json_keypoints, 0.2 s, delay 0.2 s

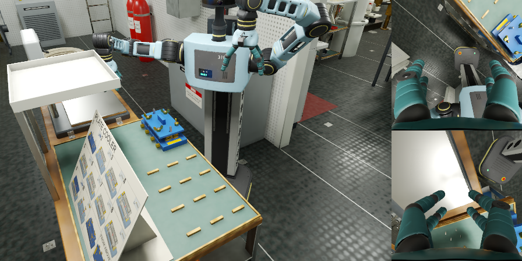R 290 -461 138, 0 0 -100, -44 90 0, 40, tips 19 -28 131, 19 28 131, -19 28 131, -19 -28 131. L 372 175 341, 0 0 -100, 0 -100 0, 112, tips 19 66 131, 19 -66 131, -19 -66 131, -19 66 131. Base. Camera 1299 331 710, -78 -28 -56, -33 94 -2
{"right": {"points": [289.4, -460.3, 257.8, 302.7, -487.9, 138.0, 276.3, -433.6, 137.7], "thumb": [18.7, -28.3, 131.0], "index": [18.6, 28.3, 131.1], "middle": [-18.6, 27.8, 131.1], "ring": [-18.6, -28.3, 131.2]}, "left": {"points": [372.2, 174.7, 461.0, 371.9, 108.9, 341.0, 371.9, 240.6, 341.1], "thumb": [18.6, 66.1, 131.0], "index": [18.6, -66.1, 131.0], "middle": [-18.6, -66.1, 131.0], "ring": [-18.6, 66.1, 131.0]}, "base": [0.0, 0.0, 0.000]}

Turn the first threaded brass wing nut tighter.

{"done": true}
